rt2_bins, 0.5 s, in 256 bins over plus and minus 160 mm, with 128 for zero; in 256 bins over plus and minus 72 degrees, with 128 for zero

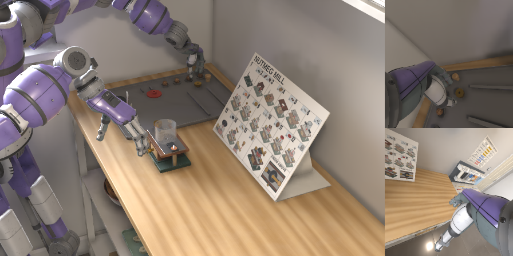R 457 -155 315, 0 0 -100, 100 0 0, 96, tips 15 -12 123, 21 106 124, 4 106 125, -13 107 122. L 316 700 64, 0 0 -100, -17 -99 0, 37, tips 15 -21 125, 24 -73 126, 6 -73 126, -10 -40 66. Base. Camera 1050 -1220 1120, -31 79 -54, 93 36 0

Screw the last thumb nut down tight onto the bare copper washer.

0 128 128 128 128 128 128 0 128 128 128 128 128 128 128 128 128 128 128 128 136 127 99 128 128 128 193 128 122 128 128 133 128 128 134 128 128 128 128 128 128 128
